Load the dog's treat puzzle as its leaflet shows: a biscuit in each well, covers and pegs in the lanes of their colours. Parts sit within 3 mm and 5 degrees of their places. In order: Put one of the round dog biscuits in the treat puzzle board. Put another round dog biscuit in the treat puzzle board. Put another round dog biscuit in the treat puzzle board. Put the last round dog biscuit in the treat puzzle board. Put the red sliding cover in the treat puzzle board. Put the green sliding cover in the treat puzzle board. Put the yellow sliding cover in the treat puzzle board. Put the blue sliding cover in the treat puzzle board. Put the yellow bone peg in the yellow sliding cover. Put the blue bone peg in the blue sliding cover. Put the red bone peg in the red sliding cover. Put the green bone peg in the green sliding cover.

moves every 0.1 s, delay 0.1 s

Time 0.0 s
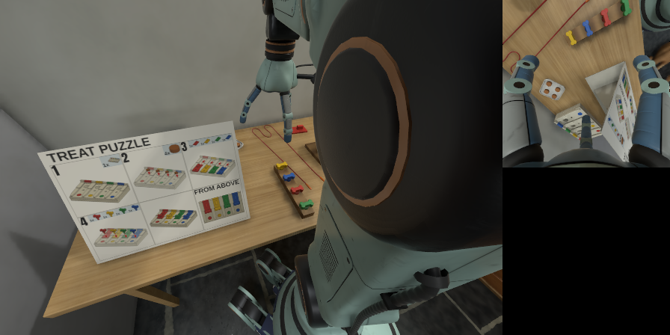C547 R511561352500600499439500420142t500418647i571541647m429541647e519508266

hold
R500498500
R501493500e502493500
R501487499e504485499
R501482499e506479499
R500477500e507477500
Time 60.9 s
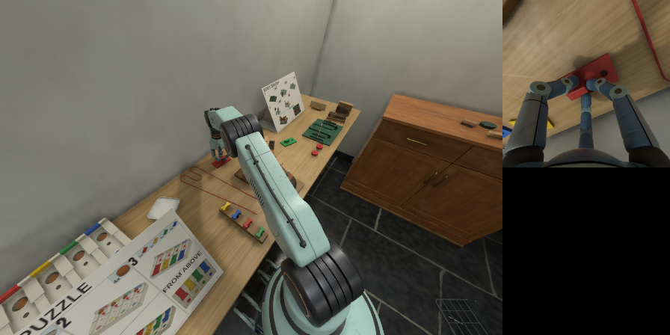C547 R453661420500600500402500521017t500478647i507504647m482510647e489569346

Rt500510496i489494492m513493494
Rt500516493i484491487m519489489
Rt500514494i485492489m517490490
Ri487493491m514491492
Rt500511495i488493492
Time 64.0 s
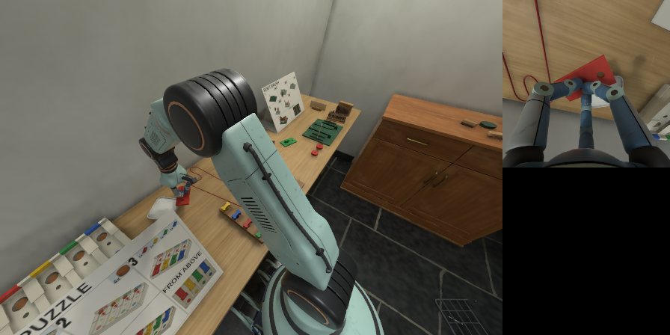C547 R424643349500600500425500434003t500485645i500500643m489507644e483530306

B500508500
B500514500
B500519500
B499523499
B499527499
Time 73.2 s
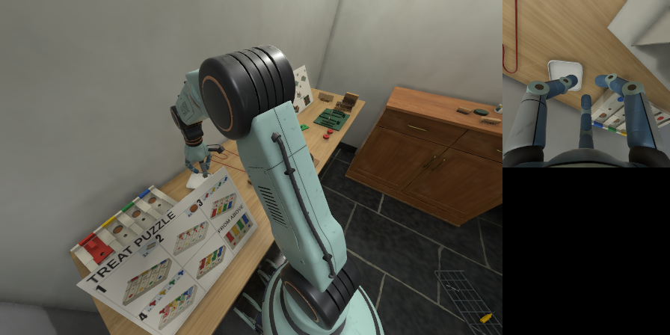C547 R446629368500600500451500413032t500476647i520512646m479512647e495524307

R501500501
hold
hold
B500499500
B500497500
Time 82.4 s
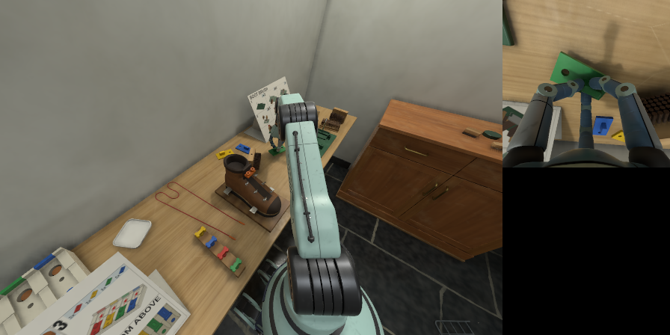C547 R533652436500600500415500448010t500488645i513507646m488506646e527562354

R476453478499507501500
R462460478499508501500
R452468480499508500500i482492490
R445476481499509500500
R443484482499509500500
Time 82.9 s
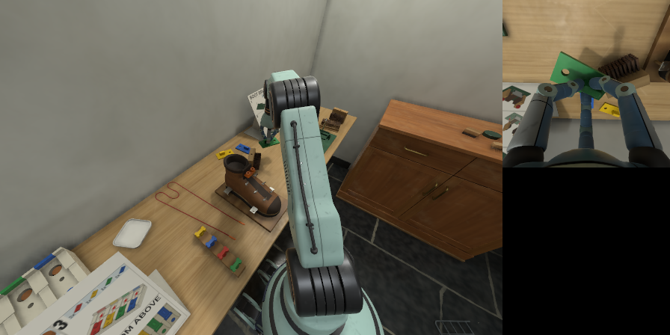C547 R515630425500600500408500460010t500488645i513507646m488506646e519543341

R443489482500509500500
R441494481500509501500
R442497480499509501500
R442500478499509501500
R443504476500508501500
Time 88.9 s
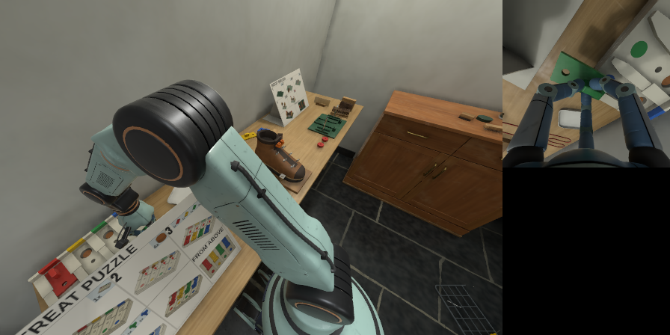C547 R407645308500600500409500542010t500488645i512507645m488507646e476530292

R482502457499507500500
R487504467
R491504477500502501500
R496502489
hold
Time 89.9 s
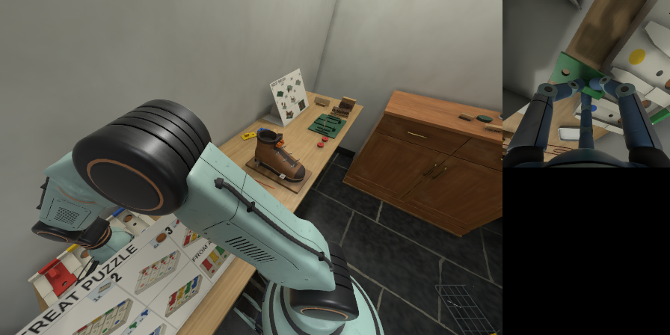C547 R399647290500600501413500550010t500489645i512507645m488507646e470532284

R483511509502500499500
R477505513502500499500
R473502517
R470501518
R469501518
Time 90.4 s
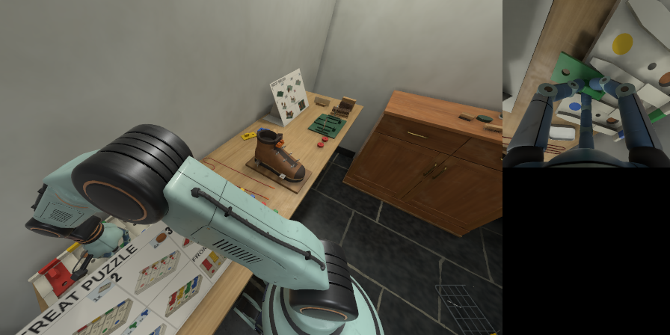C547 R388652296502600503413500550010t500488645i512507645m488507646e462541285

R470501518
R470501518
R470501518
R471500517
R474500515
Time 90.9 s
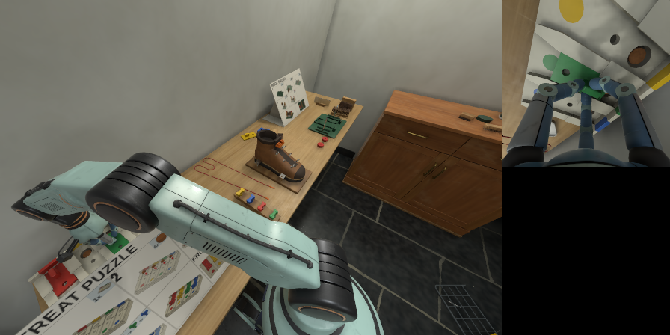C547 R371652306502600503413500550010t500488645i512507645m488507646e452556289

R480501512i480492488m521493488
R487501507
R493500503
hold
R498501501
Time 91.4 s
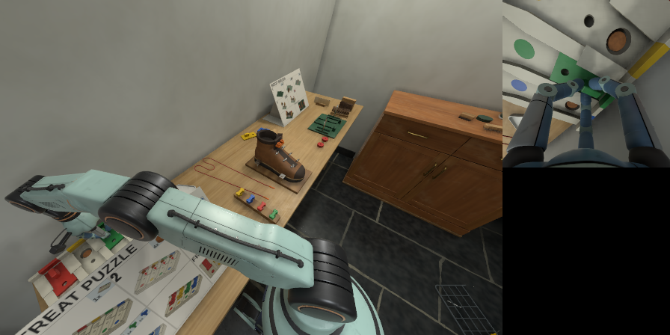C547 R364652310502600503413500550010t500488646i512507645m488506646e446570291

hold
Rt500508496i485495492m516495492
R498500500t500503499i495498498m506499498
R499499500t500499500i501501500m499501500
Rt500497500i503502500m497502500
Rt500496500i504503500m496503500
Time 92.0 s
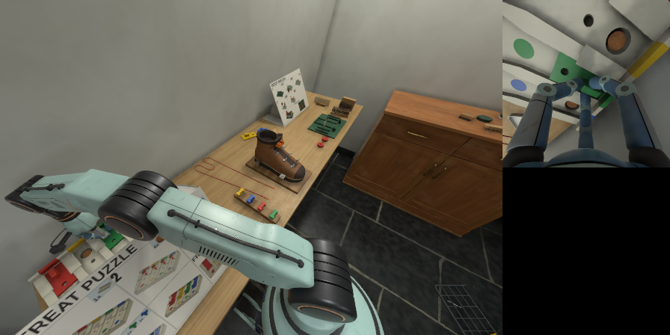C547 R364652310502600503413500550014t500486646i514506646m487506647e446569290

Rt500491500i508506501m492506500
Rt500491500i506505501
Rt500494500i504503501m495504500
hold
R500496500
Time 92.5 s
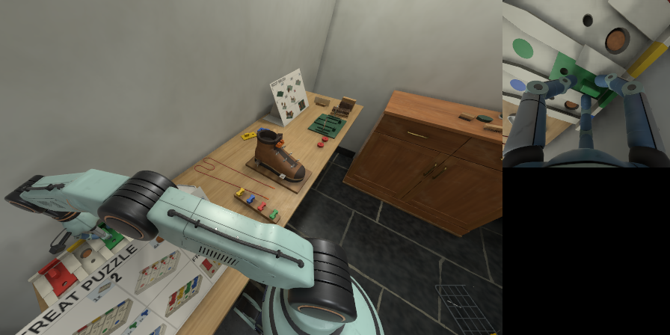C547 R364652310502600503413500550032t500476646i521512646m479512646e446569290

R501487501
R504481505500499500500
R510483514500496500500m501500500
R517488525499493500500
R526493537499488500500
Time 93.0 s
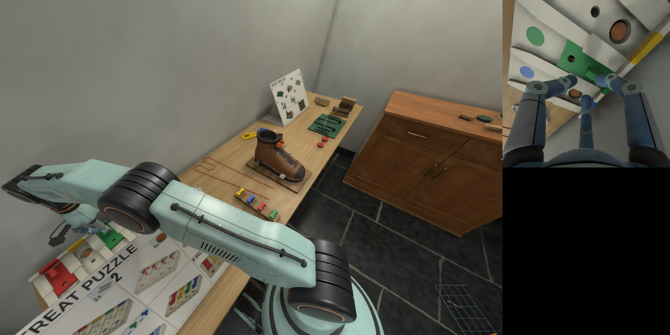C547 R367645315501600503411500546033t500476646i521512647m479512646e448565292

R533497545499485500500
R536500549499483500500
R535503550499482500500
R535505551499482500500
R535506549499483499500
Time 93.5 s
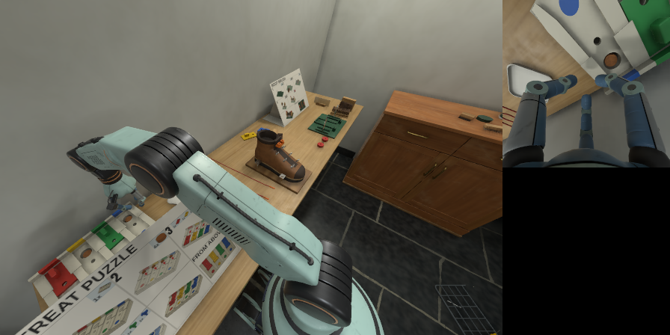C547 R384644340500600501402500517032t500476646i521512647m480512646e459554303

R532507544500486499500
R526507536500489500500
R518506526500494500500
R511504516
R505501507
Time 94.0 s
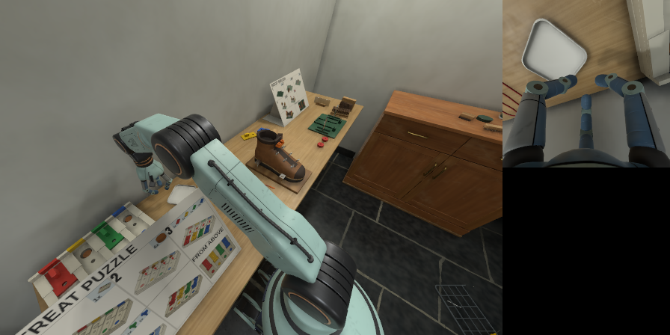C547 R398648360500600499400500498032t500476646i521512647m480512646e465553314

R501500502
hold
hold
B500499500
R500500499500499500500 B500497500
B500494500
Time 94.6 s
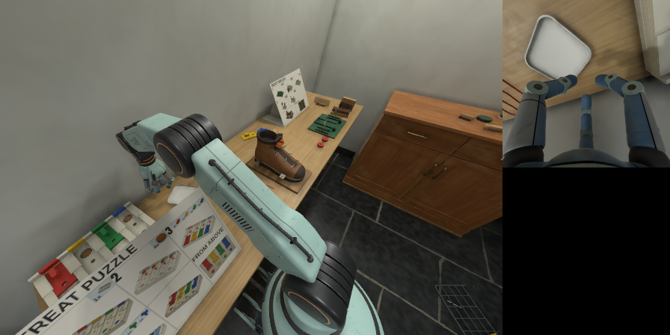C547 R399648361500600500400500498032t500476646i521512647m480512646e466553315

R500500501500500500500 B500490500
B500486500
B500483500
R501500500 B500480500
B500477500
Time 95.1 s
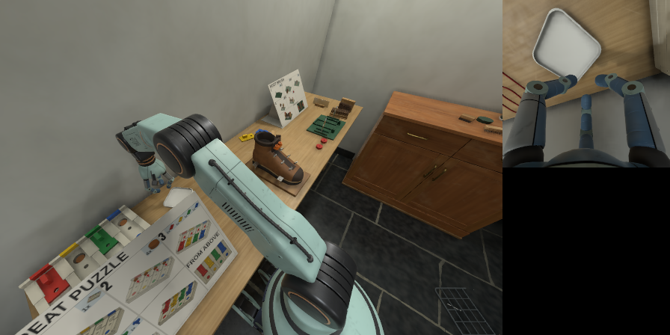C547 R399648361501600500400501497032t500476646i521512647m480512646e467553316

B499474500
B499472500
B500469500
B500467500
B500465500
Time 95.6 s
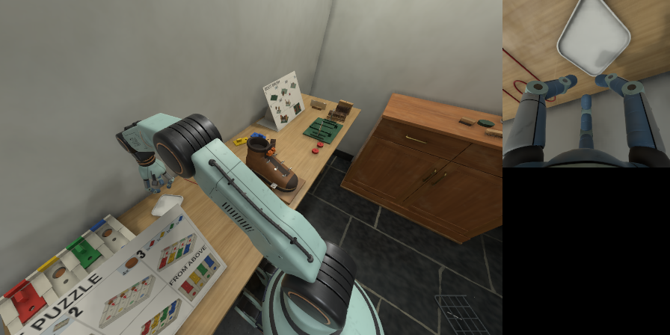C547 R399648361500600500400500497032t500476646i521512647m480512646e466553315

B500464500
B500462499
B499462499
B499462500
B500461500
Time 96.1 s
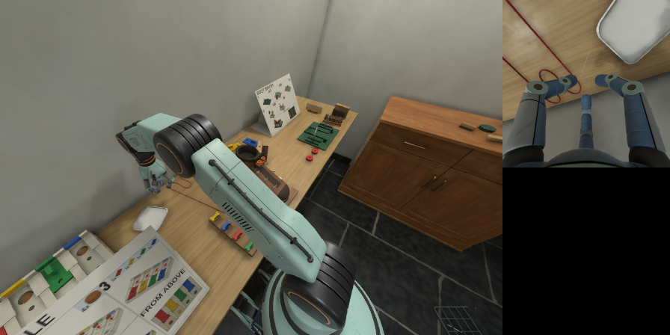C547 R399648361500600500400500497032t500476646i521512647m480512646e466553314

B500462500
B500463500
B500464500
B499465500
B499467500
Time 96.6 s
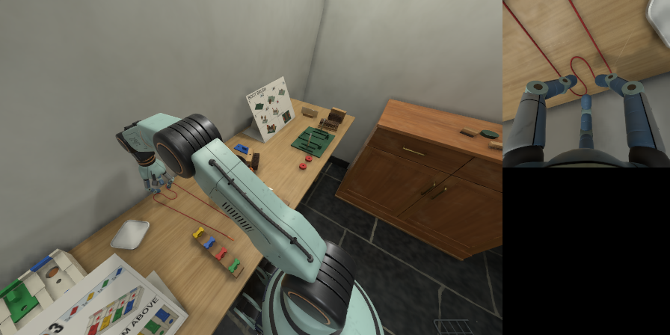C547 R399648361500600500400500497032t500476646i521512647m480512646e466553315

B500469500
B500471500
B500473500
B500476500
B500479500
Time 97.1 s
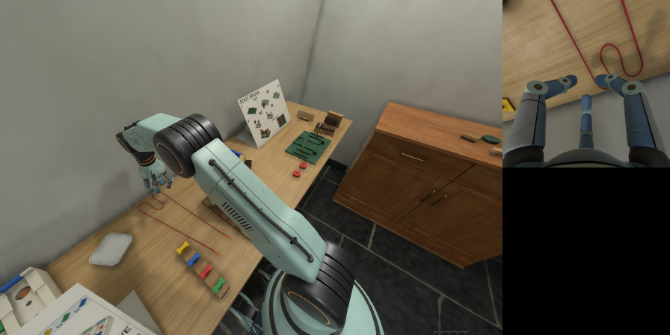C547 R399648361500600500400500497032t500476646i521512647m480512646e466553314

B500482500
B500486500
B500489500
B500493500
B500496500
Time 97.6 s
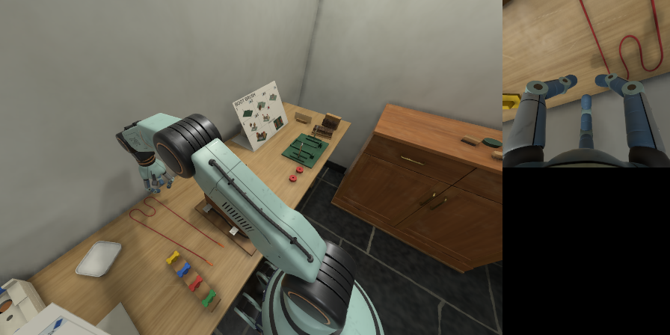C547 R399648361500600500400500497032t500476646i521512647m480512646e466553314

hold
hold
R501500501
R506499509500499500500
R514498519500496500500
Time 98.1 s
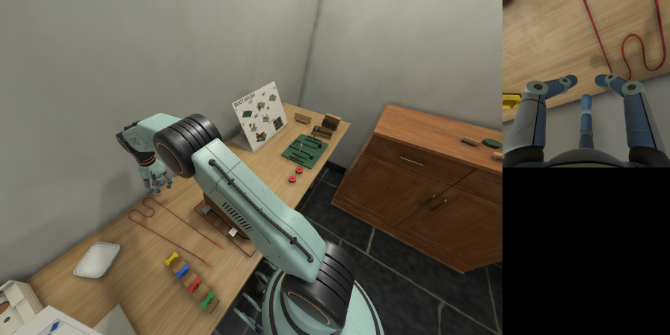C547 R399648362501600500400501497032t500476646i521512647m480512646e466553315

R523498532500492500500
R530499542500488500500
R534500548500485500500
R536501552501483500500
R536504552501483500500
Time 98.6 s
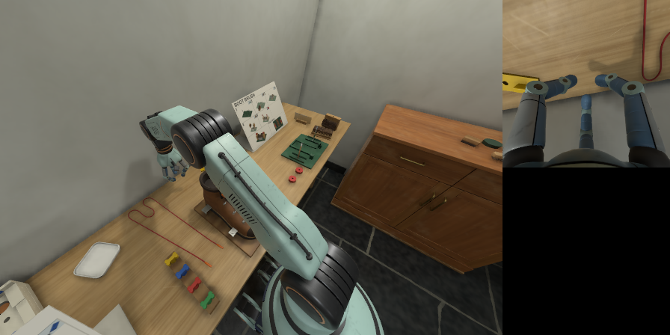C547 R412647380500600499402500480032t500476646i521512647m480512646e472554323

R536506551501484500500
R534508547501486500500
R529508542501488500500
R522506531501493500500
R514504520501497500500
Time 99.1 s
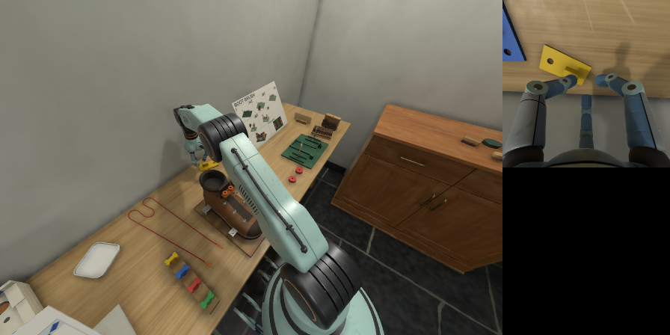C547 R430650406500600500412500453032t500476646i521512647m480512646e479565337

R507502510
hold
hold
hold
R502511498t500501499i498499499m502499499
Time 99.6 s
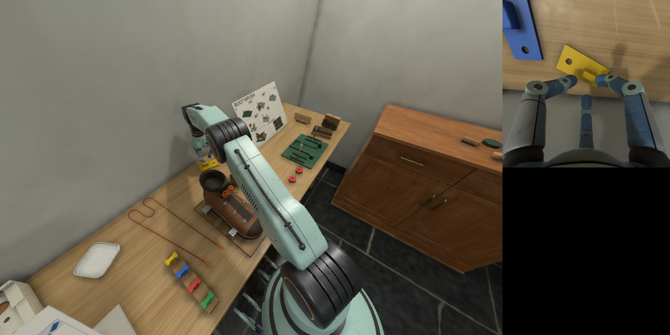C547 R434651412500600500413500451032t500476646i521512647m480512646e481568340

R503521498t500506498i492495497m508495497
R502522499t500502499i497499499m502498499
R501518499t500506498i492495497m508495497
R500511500t500500502i502501502m498501502
Rt500502500i496498499m504498499
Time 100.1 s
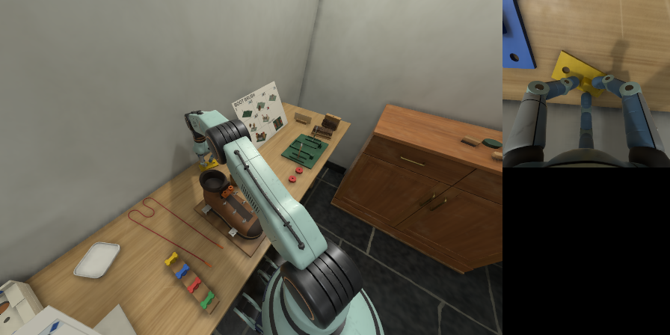C547 R435660411500600500413500451022t500479645i516509645m484509645e481570341

R500500500t500506498i491495496m509495496
Rt500499500i502502501m497502501
Rt500497501i505503502
Rt500497502i501502502m498502502
Rt500505499i492496497m508496497
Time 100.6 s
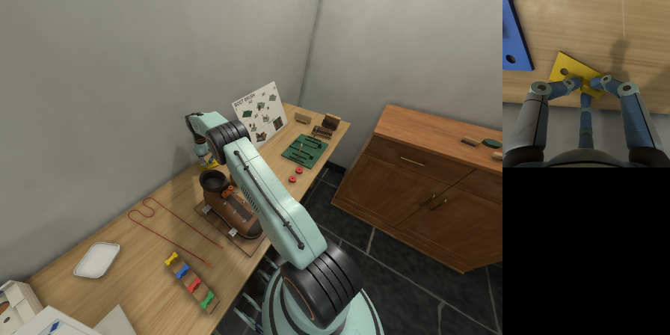C547 R435661411500600500413500451020t500481645i516509645m484509645e480571341

Rt500512495i484491492m516491492
Rt500503501i497498501m502499501
Rt500498501i501501501m499502501
Rt500503499i493497497m506498497
Rt500510495i485493491m514493492
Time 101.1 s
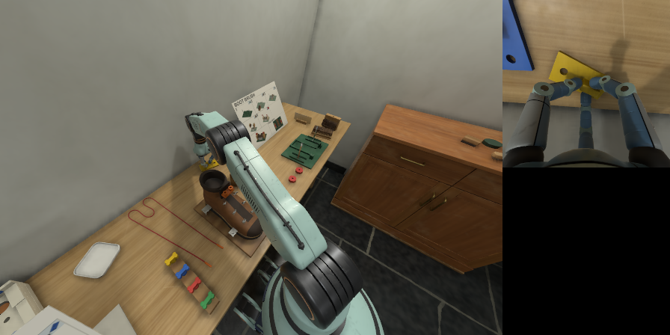C547 R435661411500600500413500451016t500484646i514507646m486507646e480571341

Rt500512494i483491489m517491490
Ri484492490
hold
hold
R499490498
